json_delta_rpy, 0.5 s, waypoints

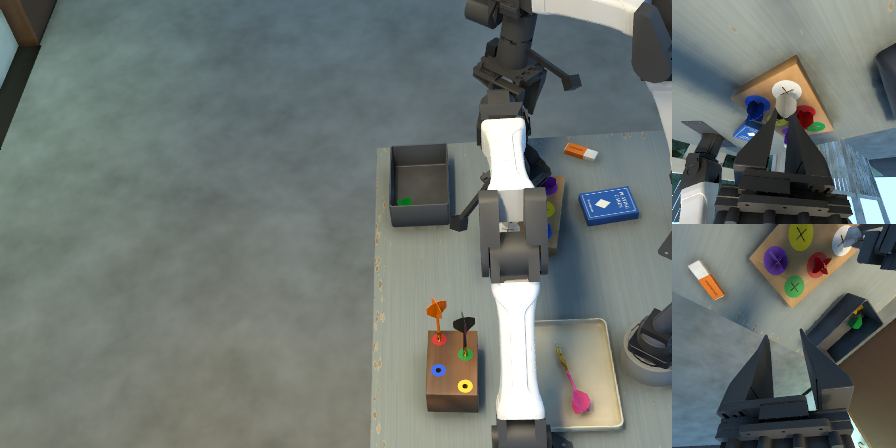R 395 -251 150, 5 20 -98, 6 98 20, 40. L 329 -92 66, -11 -32 -94, 95 -32 0, 17. Camera -246 841 1323, 49 -45 -75, -77 -62 -13

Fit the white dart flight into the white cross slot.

{"left": {"position": {"x": -0.2, "y": 0.1, "z": -1.3}, "rotation": {"roll": -0.2, "pitch": 0.0, "yaw": 0.4}, "grip": 0.21}}
